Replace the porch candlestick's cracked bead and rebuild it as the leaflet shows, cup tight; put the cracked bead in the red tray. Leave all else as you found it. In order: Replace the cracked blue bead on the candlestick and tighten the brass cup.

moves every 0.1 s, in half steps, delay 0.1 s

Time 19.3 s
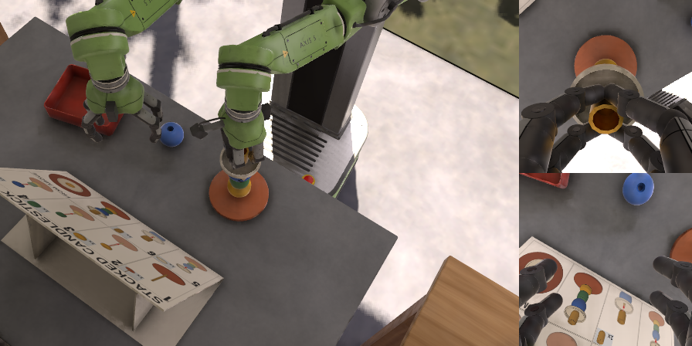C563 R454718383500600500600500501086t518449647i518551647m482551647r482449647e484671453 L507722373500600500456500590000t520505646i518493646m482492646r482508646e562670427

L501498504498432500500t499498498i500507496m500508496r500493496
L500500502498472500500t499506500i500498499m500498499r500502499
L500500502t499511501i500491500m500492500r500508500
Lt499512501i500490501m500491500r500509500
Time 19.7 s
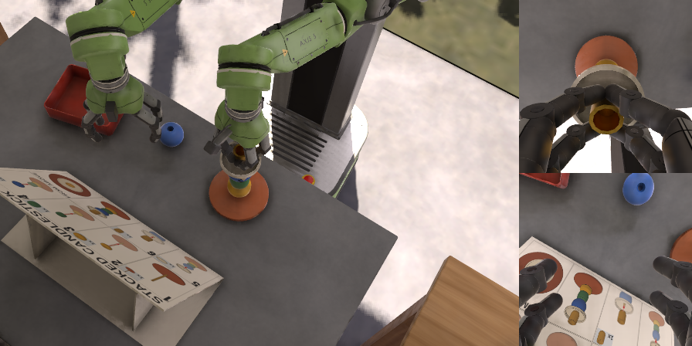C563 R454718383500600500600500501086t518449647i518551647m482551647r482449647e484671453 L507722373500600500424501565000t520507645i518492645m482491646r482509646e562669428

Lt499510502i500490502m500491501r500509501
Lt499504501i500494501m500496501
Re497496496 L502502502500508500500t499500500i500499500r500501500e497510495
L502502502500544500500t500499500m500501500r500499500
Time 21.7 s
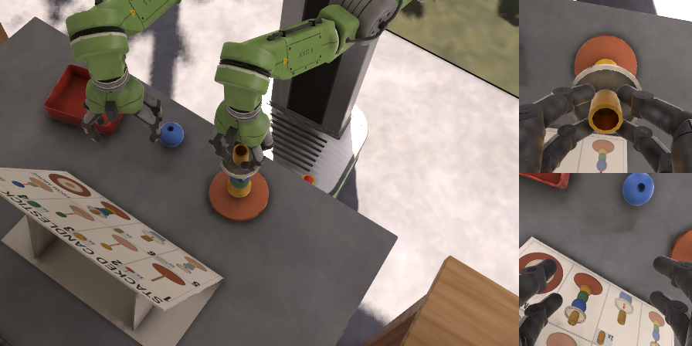C563 R454718383500600500600500501086t518449647i518551647m482551647r482449647e484671453 L507722374500600500584500446019t518517647i518483647m482483647r482517647e561681426

L502502502500608500500
L502502502500610500500
L502502502500610500500
L500500502500608500500
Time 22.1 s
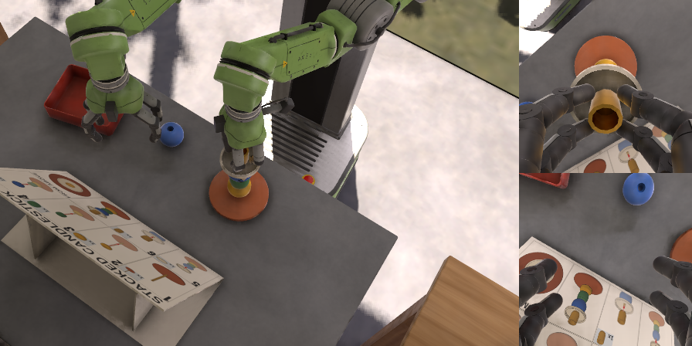C563 R453718383500600500600500501086t518449647i518551647m482551647r482449647e484670454 L507722374500600500520500402019t518517647i518483647m482483647r482517647e560684425

L500500502500608500500t500496500i500503500m500503500r500497500
L500502502500608500500t500494500i500505500m500505500r500495500
L502502502500608500500t500494500m500505500r500495500
L502500502498608500500t500494500i500505500m500505500r500495500
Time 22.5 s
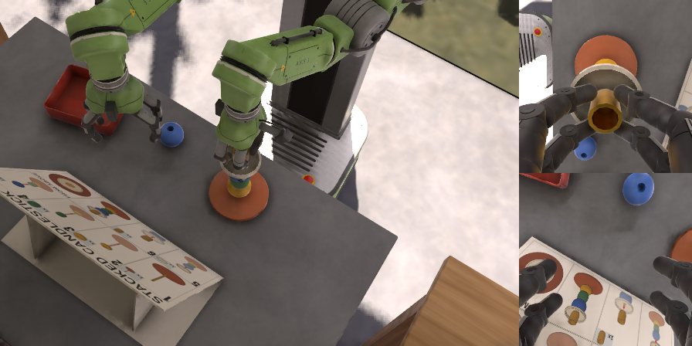C563 R454718383500600500600500501086t518449647i518551647m482551647r482449647e484670454 L507722373500600500444501417012t518513647i518486647m482486647r482514647e559687424

L503502504500600500500t500494500i500505500m500505500r500495500
L503502504500564500500t500494500i500505500m500506500r500495500
Lt500495500i500501500m500506500r500499500
L500502502500504500500t499497499i500502499m500504499r500498499
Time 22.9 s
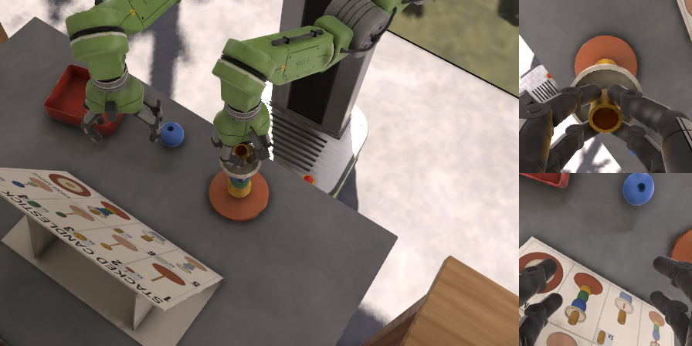C563 R453718383500600500600500501086t518449647i518551647m482551647r482449647e484670454 L507722374500600500408500461004t519508648i518489647m482490647r482511648e559688424

Lt499494497i500507497m500507497r500493497
Lt499491495i500512495m500511494r500487495e510460508
L502502502500492500500t499489494i500516493m500514492r500485493
L502500502500456500500m500513493
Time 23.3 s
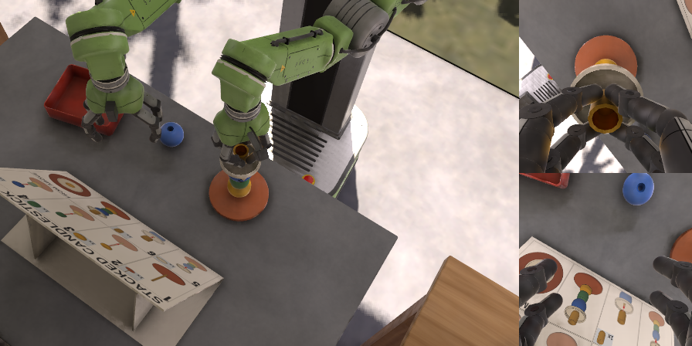C563 R454718383500600500600500501086t518449647i518551647m482551647r482449647e484670454 L507722374501600500408501461000t519506647i518490647m482492646r482508646e559688424

L502500502498416500500
L500498502498396500500t499491496m500512495
L502498502500392500500
L502498502500392502500
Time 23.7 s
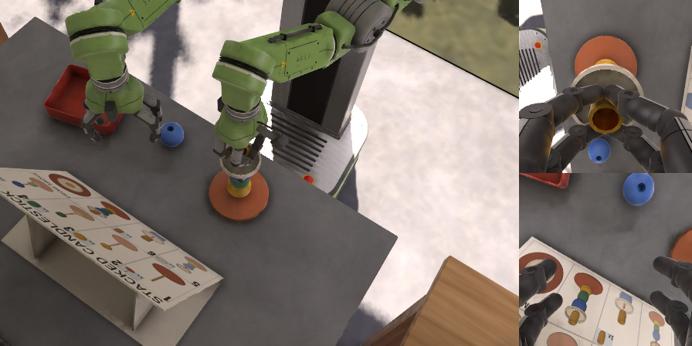C563 R453718383500600500600500501086t518449647i518551647m482551647r482449647e484670454 L507722374501600500446500416000t520505646i518491646m482494646r482507646e559685425

L502500502500390500500
L502500502500390500500
L502498502500392500500
L502498502500392500500
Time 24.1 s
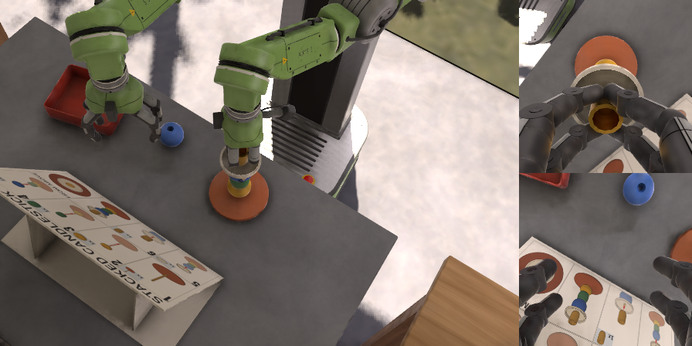C563 R453718383500600500600500501086t518449647i518551647m482551647r482449647e484670454 L507722374500600500523500403000t520505646i518491646m482494646r482507646e561680426

L502500502500392500500
L502500502498392500500e500486500
L502500502500390500500e497496496
L502498502500392500500e497500495
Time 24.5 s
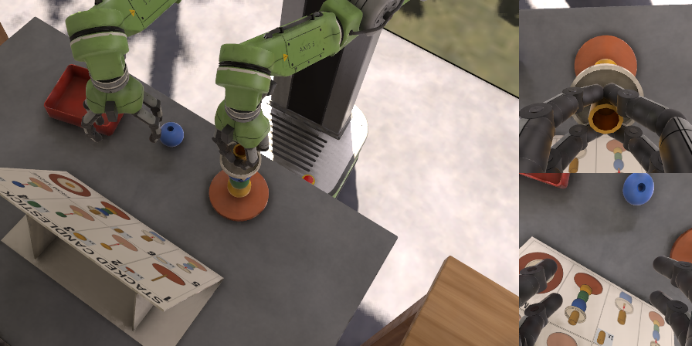C563 R453718383500600500600500501086t518449647i518551647m482551647r482449647e484670454 L507722374500600500585500448000t520505646i518491646m482494646r482507646e562676427

L502498502500392500500
Re497496496 L502500502500392500500e498496498
L502500502500390500500e497502496
L503498504500392500500e497498496
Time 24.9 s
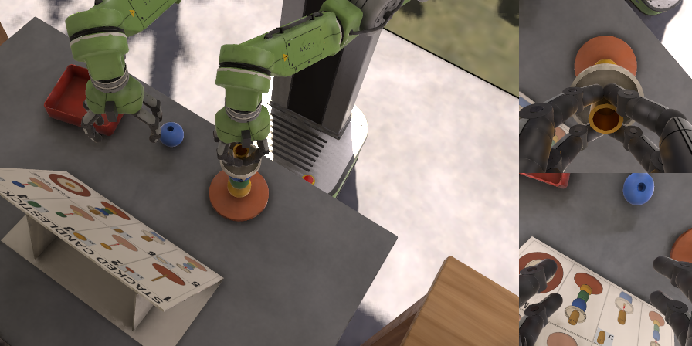C563 R453718383500600500600500501086t518449647i518551647m482551647r482449647e484670454 L507722373500600500597500524000t520505646i518491646m482494646r482507646e562676427

L501500504500392500500e498496498
L500500502500392500500e497500496
L501498504500392500500e497498496
L501498504500392500500e498496498
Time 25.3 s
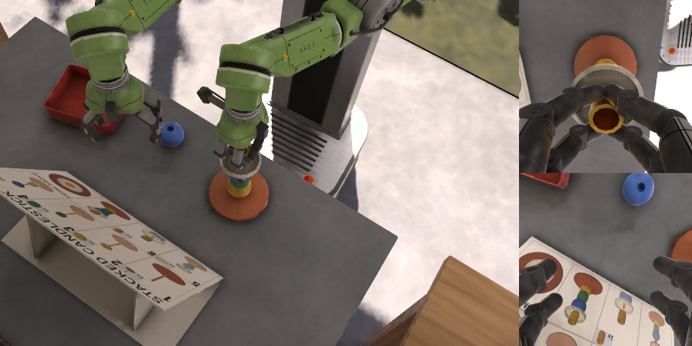C563 R454718383500600500600500501086t518449647i518551647m482551647r482449647e484670454 L507722373500600500551500586000t520505646i518491646m482494646r482507646e561676426

L500500502498390500500e498498498
L500500502498390500500e498496498
L501498504500392500500e497498496
L500500502500392500500e497496496
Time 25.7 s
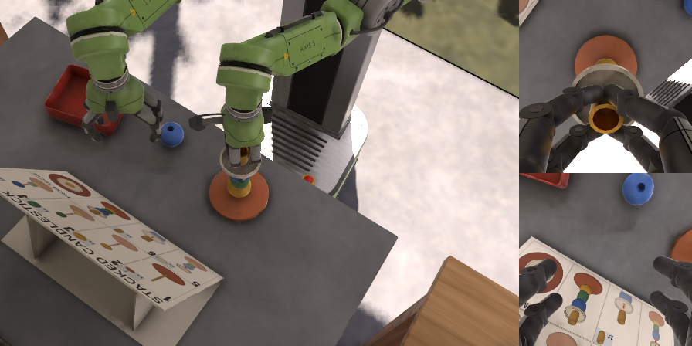C563 R454718383500600500600500501086t518449647i518551647m482551647r482449647e484670454 L507722374500600500474500596000t520505646i518491646m482494646r482507646e562676427

L500500502500398500500i500513494m500511495r500488495e497496496
L500500502500434500500t499497498i500508497m500506497r500493497
L500500502500474500500t499506500i500499499m500496500r500502500
Lt499512501i500493501m500490501r500509501
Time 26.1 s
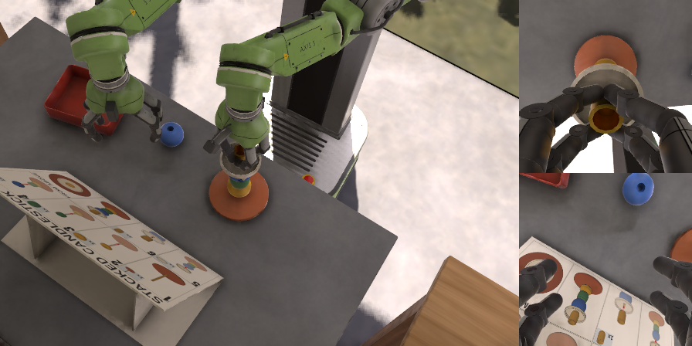C563 R454718383500600500600500501086t518449647i518551647m482551647r482449647e484670454 L507722374500600500425500566000t520505646i518491646m482494646r482508646e562675427

Lt499512501i500492501m500489501r500510501
Lt499510501i500492501m500489501r500510501
L500502502500500500500t499504500i500496500m500494500r500505500
L502502502500506500500t499500500m500499500r500501500
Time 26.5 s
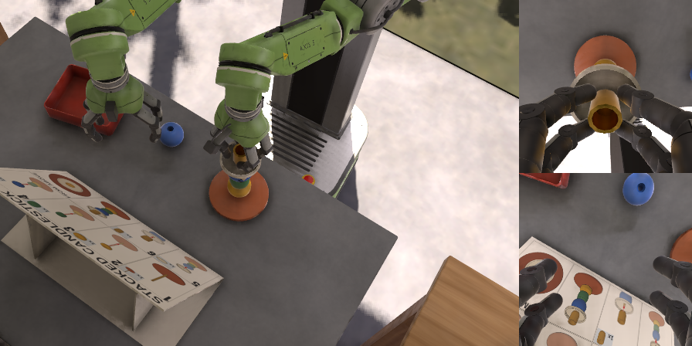C563 R453718383500600500600500501086t518449647i518551647m482551647r482449647e484670453 L507722374500600500424500565020t519518647i518483647m482482647r482517647e561675427

L502500502500544500500i500501500r500499500
L502500502500584500500i500501500
L502502502500604500500m500501500
L502502502500610500500
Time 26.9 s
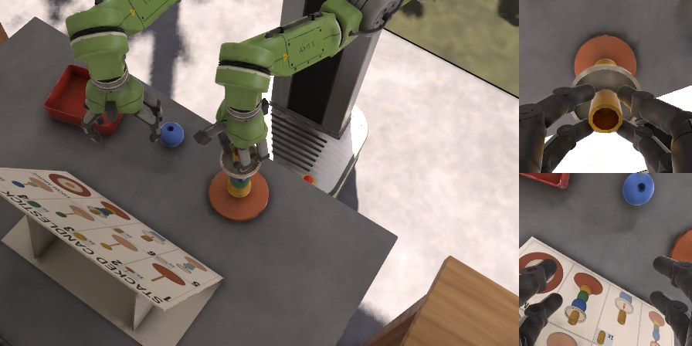C563 R454718383500600500600500501086t518449647i518551647m482551647r482449647e484670454 L507722374500600500456500590019t518517647i518483647m482482647r482517647e561676426

L500502502500610500500
L500500502500608500500
L501500504500608500500
L502502502500610500500e499502494
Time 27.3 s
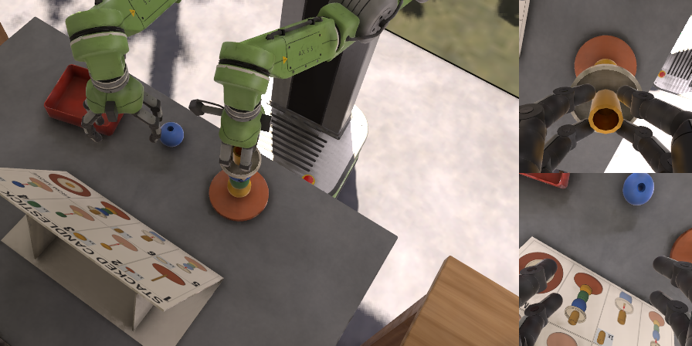C563 R453718383500600500600500501086t518449647i518551647m482551647r482449647e484670454 L507722374500600500533500594019t518517647i518483647m482483647r482517647e561680426

Re497502495 L502502502500608500500e500492498
L502500502500608500500
L500502502500610500500e497502495
L500502502500608500500e497498495
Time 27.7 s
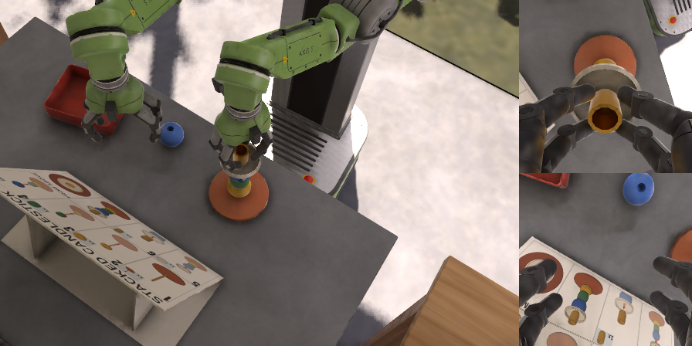C563 R454718383500600500600500501086t518449647i518551647m482551647r482449647e484671453 L507722374500600500591500542019t518517647i518483647m482483647r482517647e561681426

L502502502500608500500e497496495
L502500502500608500500e497496495
L500500502500608500500e497496495
L500500502500610500500e497496495
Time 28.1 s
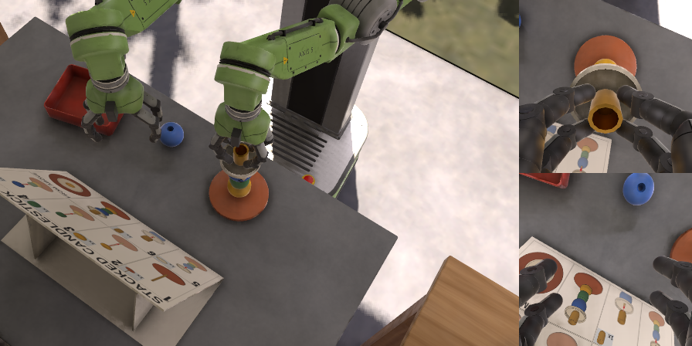C563 R453718383500600500600500501086t518449647i518551647m482551647r482449647e484671453 L507722373500600500593500464019t518517647i518483647m482483647r482517647e561681426

L502502502500610500500e497496495
L502502502500608500500e497498496
L502502502500608500500e497498496
L500500502500610500500e497498496
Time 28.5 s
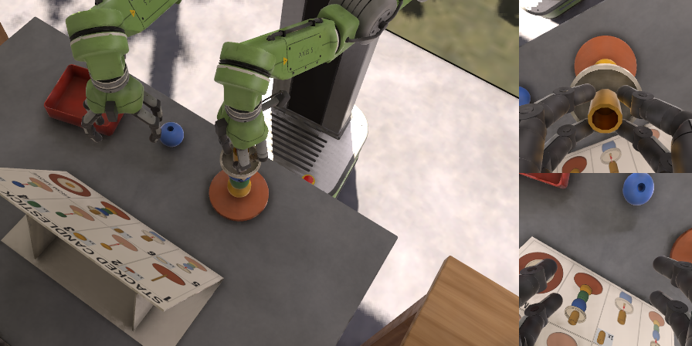C563 R454718383500600500600500501086t518449647i518551647m482551647r482449647e484671453 L507722374500600500540500408019t518517647i518483647m482483647r482517647e560681426

L500500502500610500500e497496496
L501502504500608500500t501496500i500504500m500503500r500497500e497498496
L503502504500608500500t501494500i500506500m500505500r500495500e500500498
L502502502500608500500t500494500m500505500r500495500e500498498
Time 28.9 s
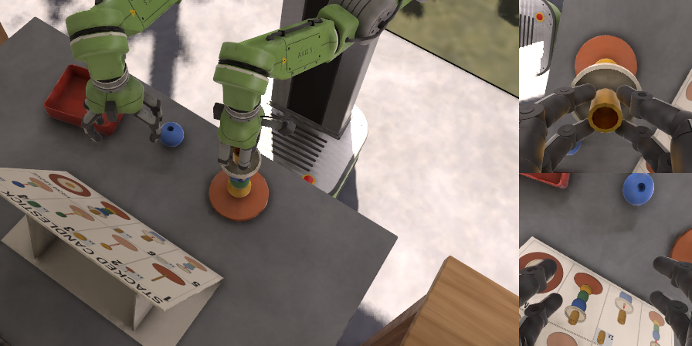C563 R454718383500600500600500501086t518449647i518551647m482551647r482449647e484671453 L507722374500600500462501407015t518516647i518484647m482484647r482516647e560681425

L502500502498610500500t500494500i500506500m500505500r500494500
L500500502498602502500i500506500m500505500r500494500
L500502502500564500500t500499499i500502499m500501499r500498499
L500502502500524500500t500497498i500506497m500505498r500495497
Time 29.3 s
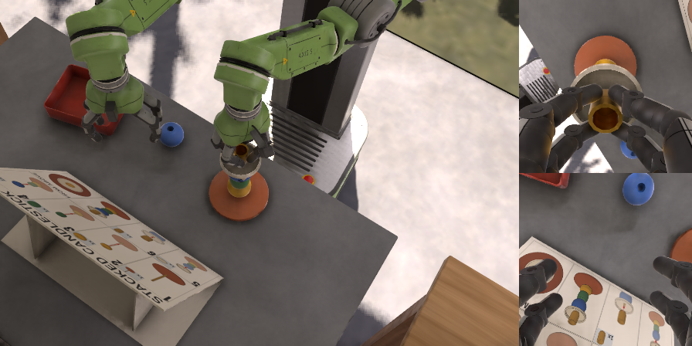C563 R454718383500600500600500501086t518449647i518551647m482551647r482449647e484671453 L507722374500600500409500458004t519509647i518490648m482489647r482511647e560682426

Lt500493497i500511495m500509496r500490495
Lt500493497i500512495m500511496r500489495
Lt499495498i500509496m500507497r500492497
L502500502500492500500t499496498
L500500502500456500500m500506497
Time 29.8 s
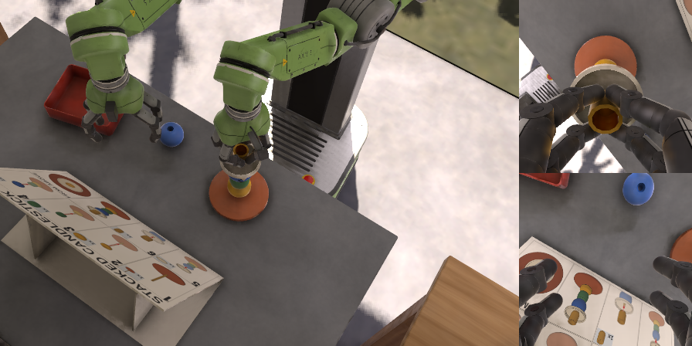C563 R454718383500600500600500501086t518449647i518551647m482551647r482449647e484671453 L507722374500600500408500462000t519507646i518491646m482491646r482509646e560683425

L500500502500416500500
L502498502500396500500
L502498502500392500500t500494497i500510495m500509496r500492496
L500500502500390500500i500511495m500510496r500490496
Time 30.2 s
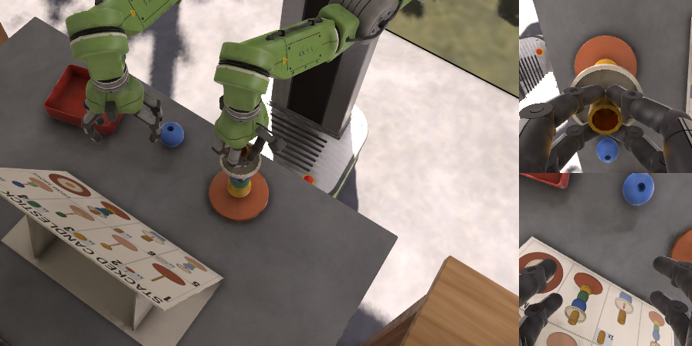C563 R454718383500600500600500501086t518449647i518551647m482551647r482449647e484671453 L507722374500600500438500422000t519508646i518492646m482491646r482508646e561680426

L500500502500392500500t500493496m500511495r500490495
L500498502500392500500t499493497i500512494r500489495e500486498
L500498502500392500500e498496498
L500498502500392500500i500512495e497498496
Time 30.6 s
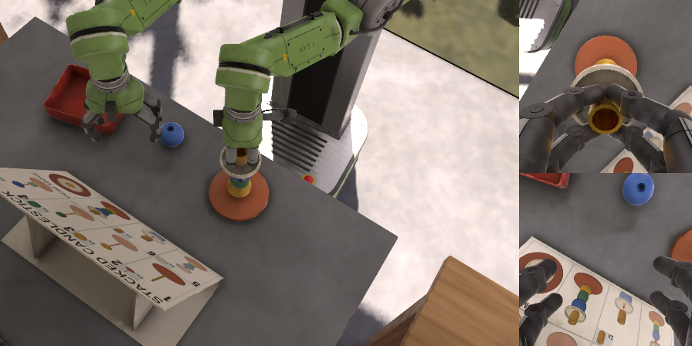C563 R454718383500600500600500501086t518449647i518551647m482551647r482449647e484671453 L507722374500600500513500401000t519507645i518492646m482492645r482508645e561676426

L500498502500392500500e497498496
L500498502500390500500e497498496
L500498502500390500500e497496496
L502498502500390500500e497496496
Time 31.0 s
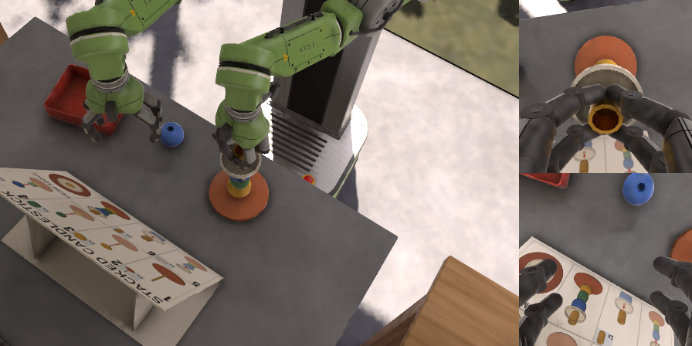C563 R454718383500600500600500501086t518449647i518551647m482551647r482449647e484671453 L507722374500600500579500439000t519507645i518492646m482492645r482508645e561676426

L502498502500392500500e497496496
L500498502500392500500e497496496
L500498502500392500500e497496496
L502498502500392500500e497498496
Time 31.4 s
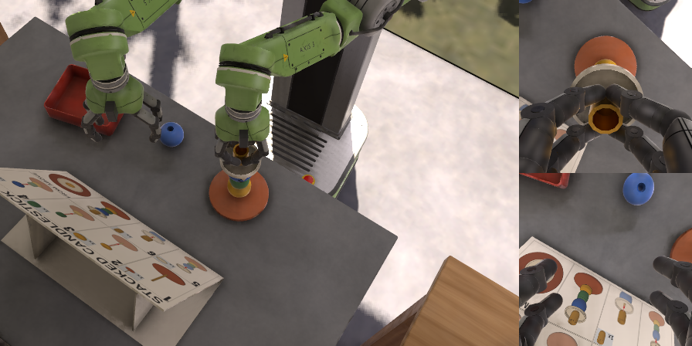C563 R453718383500600500600500501086t518449647i518551647m482551647r482449647e484671453 L507722374500600500599500515000t519507646i518493646m482492645r482508645e561676426

L502500502500390500500e498498498
L500498502500390500500e498498498
L500498502500390500500e498498498
L500498502500392500500e498496498
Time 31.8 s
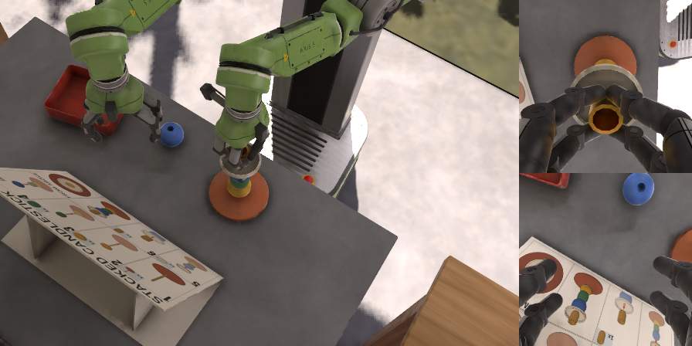C563 R453718383500600500600500501086t518449647i518551647m482551647r482449647e484671453 L507722374500600500559500581000t519507646i518493646m482492645r482508645e561676426

L502498502498392500500e498496498
L500500502498390500500e498498498
L501500504500390500500e497496496
L500498502500392500500e495496497
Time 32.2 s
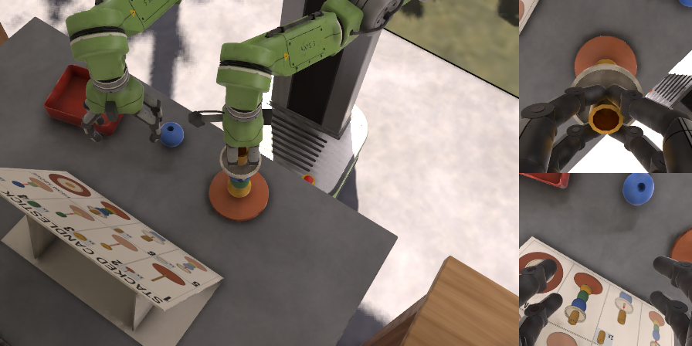C563 R454718383500600500600500501086t518449647i518551647m482551647r482449647e484671453 L507722374500600500483500599000t519507646i518493646m482492645r482508645e562676427

L500500502500398500500t499495498i500509496m500508497r500492497
L500498502500434500500t500498499i500503499m500503499r500497499
L500498502500474500500t500501500i500499500m500499500r500501500
Lt500501500i500499500m500499500r500501500
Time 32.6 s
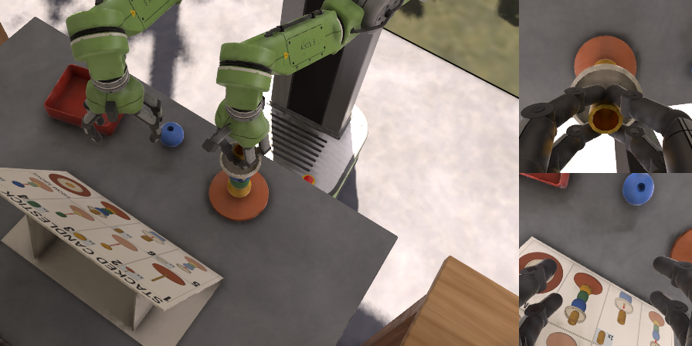C563 R454718383500600500600500501086t518449647i518551647m482551647r482449647e484671453 L507722374500600500426500567000t519507646i518492646m482491646r482508646e562674427

Lt500502500i500498500m500498500r500502500
Lt500503500m500498500r500502500
L502502502t500507500i500493500m500495500r500506500
Lt499507500i500492499m500493500r500507500
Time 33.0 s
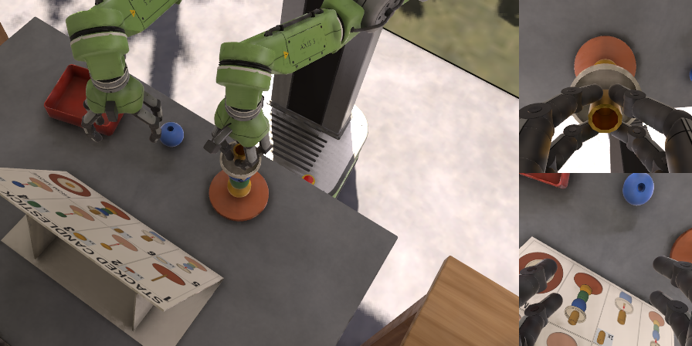C563 R454718383500600500600500501086t518449647i518551647m482551647r482449647e484671453 L507721374500600500424500565005t519510646i518489647m482488646r482511646e562674427

Li500492499m500492500r500508500
L500502502500506500500i500497500m500497500r500503500
L503502504500544500500t500501501
L503500504500584500500
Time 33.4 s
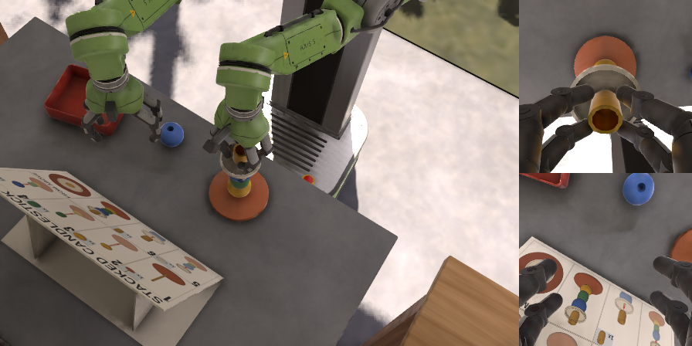C563 R453718383500600500600500501086t518449647i518551647m482551647r482449647e484671453 L507722373500600500427500569019t518517646i518482646m482482646r482518646e562674427

L502502502500604500500
L500500500500608500500r500499501
L500502502500610500500m500501501
L500502502500610500500
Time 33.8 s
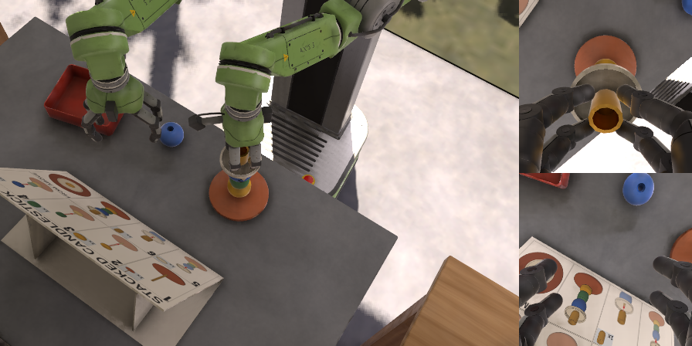C563 R454718383500600500600500501086t518449647i518551647m482551647r482449647e484671453 L507721374500600500494500600019t519517647i518482646m482482646r482517646e561677426

L502502502500608500500
L502500502500608500500e497504495
L502500502500608500500
L500502502500608500500e497500495
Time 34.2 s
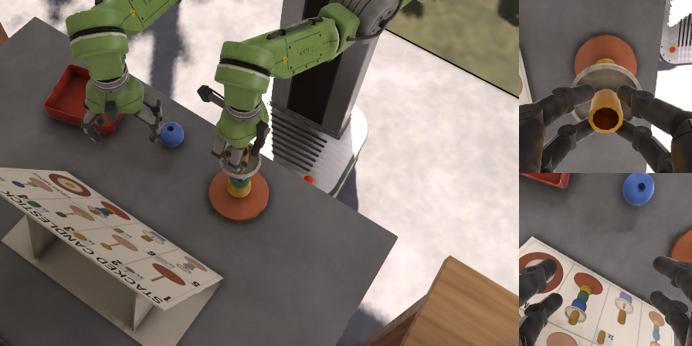C563 R453718383500600500600500501086t518449647i518551647m482551647r482449647e484671453 L507721374500600500567500574019t519517647i518483646m482483647r482517647e561680426

L500502502500610500500e497498495
L502500502500610500500e497496495
L502500502500608500500e497498495
L502500502500608500500e497496496
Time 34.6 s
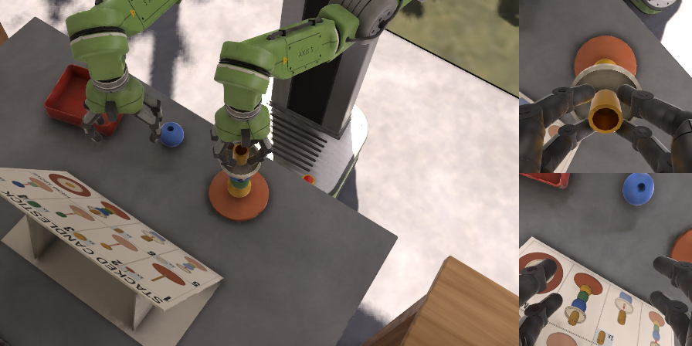C563 R454718383500600500600500501086t518449647i518551647m482551647r482449647e484671453 L507722374500600500600500503019t519517647i518483646m482483647r482517647e560681426

L500502502500608500500e497496496
L500502502500610500500e497498496
L500502502500610500500e497498496
L502500502500610500500e499496496
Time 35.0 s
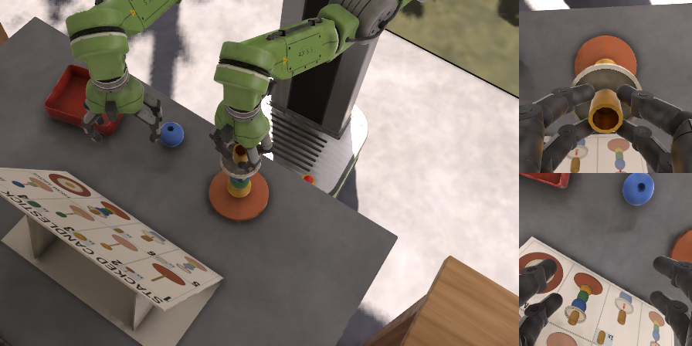C563 R454718383500600500600500501086t518449647i518551647m482551647r482449647e484671453 L507722374500600500572500431019t519517647i518483646m482483647r482517647e560680425

L502500502500608500500e499496496
L503502504500608500500e499498496
L501502504500608500500e497500496
L500500502500610500500t500497500i500502500m500504500r500496500e497498496
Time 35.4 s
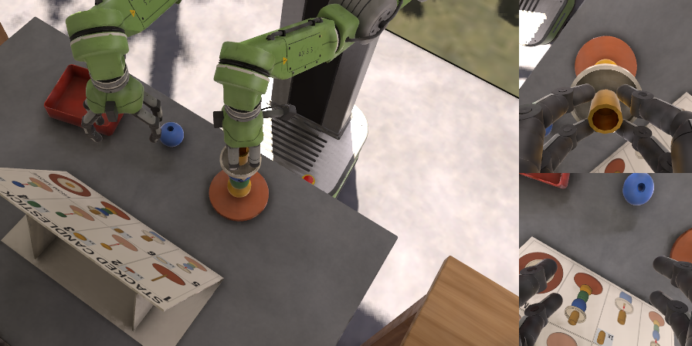C563 R454718383500600500600500501086t518449647i518551647m482551647r482449647e484671453 L507722374500600500501500400019t519517647i518483646m482483647r482517647e560680426

L500500502500610500500t500494500i500505500m500506500r500494500e499496496
L502502502500608502500e499500496
L502502502500608502500t500494499i500505500m500506499r500494499e499502496
L502500502498602500500t500494500i500505500m500506500r500494500
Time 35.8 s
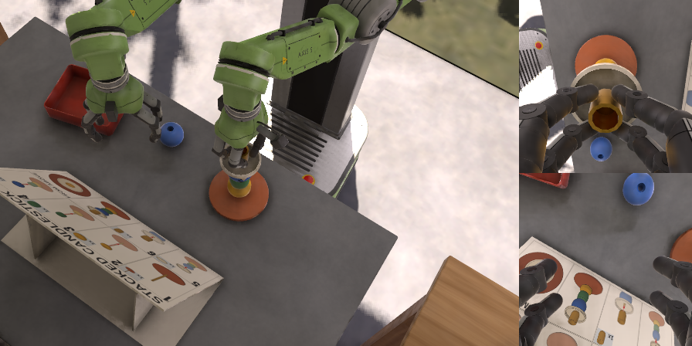C563 R453718383500600500600500501086t518449647i518551647m482551647r482449647e484671453 L507722374500600501429501429009t519512647i518487646m482488647r482512647e560680425

L500500502498566500500t500495500i500505500m500506500r500499500
Lt500495500i500500499m500506500
Lt499497498i500505498m500505497r500494497
L502502502t499494497i500510496m500510495r500489496
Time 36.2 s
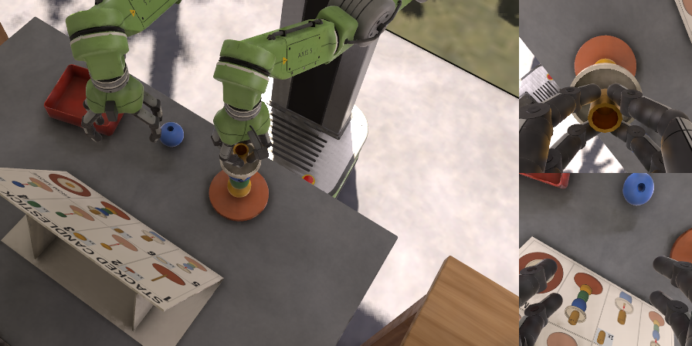C563 R454718383500600500600500501086t518449647i518551647m482551647r482449647e484671453 L507721374500600500408500462005t519508648i518488647m482491648r482511648e560682425

Lt499491495i500514494m500514492r500484493
L502500502500492500500i500514494m500514493
L502500502500456500500t499491496r500487494
L502500500500416500500
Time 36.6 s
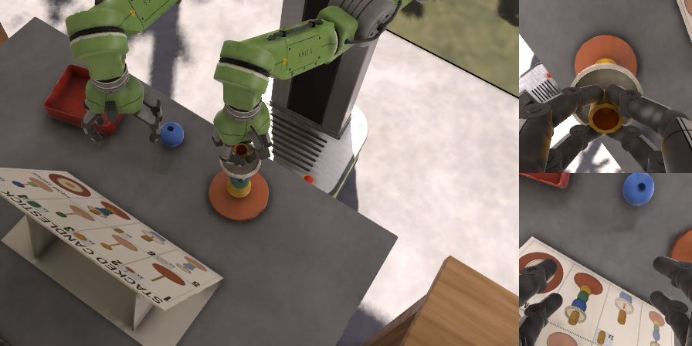C563 R453718383500600500600500501086t518449647i518551647m482551647r482449647e484671453 L507722374500600500410500457000t519506646i518491646m482494645r482506646e560682426

L500498500500396500500
L502498502500392500500
L502500502500392500500
L502500502500390500500e500482500
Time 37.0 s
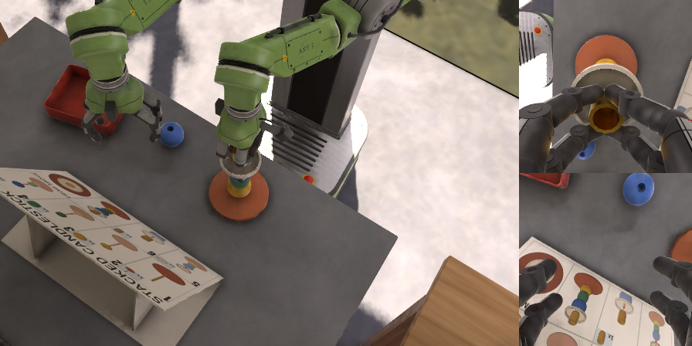C563 R453718383500600500600500501086t518449647i518551647m482551647r482449647e484671453 L507722374500600500464500407000t520506646i518491646m482495645r482505645e561678426

L502500502500390500500e498492498
L502500502500392500500e497498496
L502498502500392500500e497498496
L502498502500392500500e497498496
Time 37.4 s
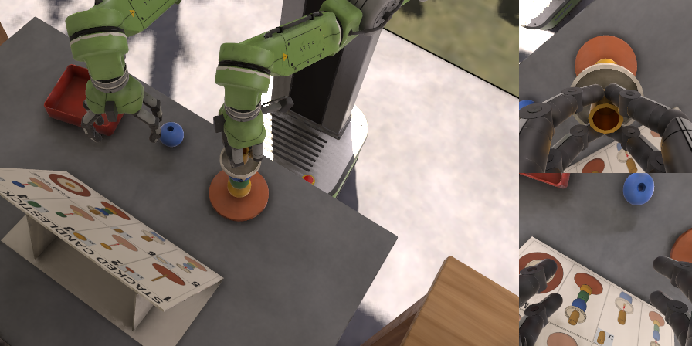C563 R453718383500600500600500501086t518449647i518551647m482551647r482449647e484671453 L507722374500600500541500409000t520506646i518491646m482495645r482505645e561676426

L502500502500390500500e497498496
L502500502500392500500e497496496
L502498502500392500500e497498496
L503498504500390500500
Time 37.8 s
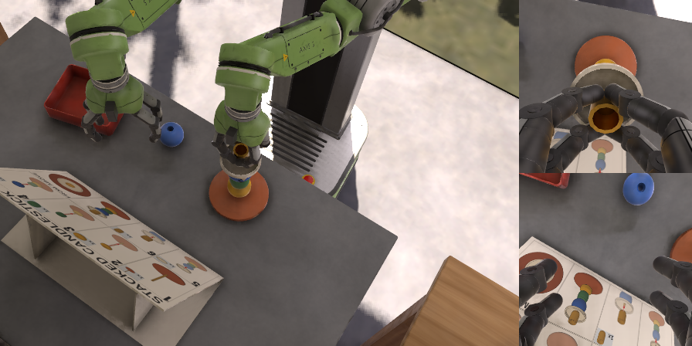C563 R453718383500600500600500501086t518449647i518551647m482551647r482449647e484671453 L507722373500600500594500465000t520506646i518491646m482495645r482505645e561676426

Re497496496 L503500504500390500500e498496498
Re497492496 L503500504500390500500e497504496
L501498504500392500500
L501500504500392500500
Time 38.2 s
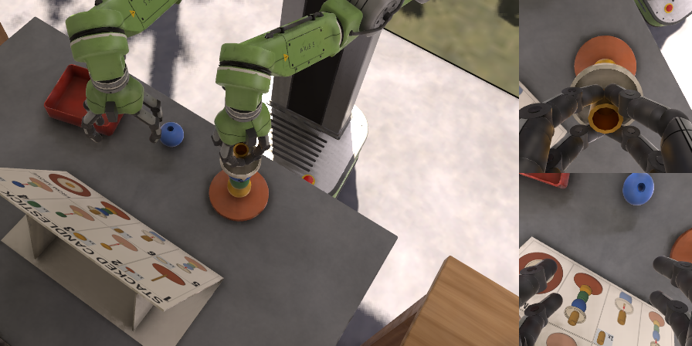C563 R454718383500600500600500501086t518449647i518551647m482551647r482449647e484671454 L507722373500600500590500543000t520506646i518491646m482495645r482505645e561676426

L501500504500392500500
L501498504498392500500
L500498502498390500500
L500498502500390500500
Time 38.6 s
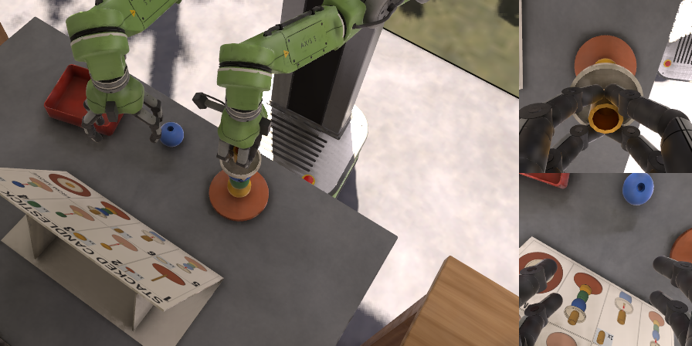C563 R454718383500600500600500501086t518449647i518551647m482551647r482449647e484670454 L507722373500600500532500595000t520506646i518491646m482495645r482505645e562671427

L500498502500392500500
L500500502500392500500
L500500502500392500500
L500500502500398500500m500511495
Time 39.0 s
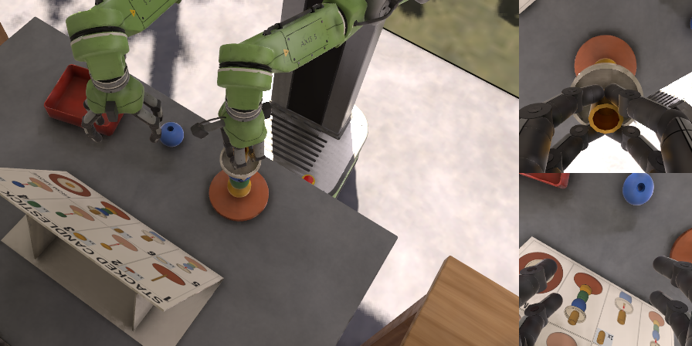C563 R454718383500600500600500501086t518449647i518551647m482551647r482449647e484670453 L507722374500600500455500589000t520506646i518491646m482495645r482505645e562670427

L500500502498434500500t499497498i500508497m500506497r500494497
L500500502498474500500t499505500i500499500m500496500r500504500
Lt499510501i500493501m500489501r500511501
Lt499510501i500492501m500488501r500512501
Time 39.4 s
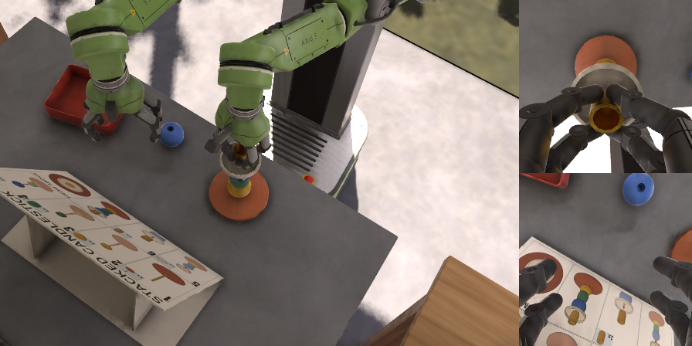C563 R454718383500600500600500501086t518449647i518551647m482551647r482449647e484670453 L507721374500600500424500565003t520508646i518490646m482493645r482507645e562670428

Lt499509500i500492500m500488501r500512501
Lt499504500i500496500m500494501
Lt500501500i500499500m500499500r500502500
Lt500499500i500501500r500499500
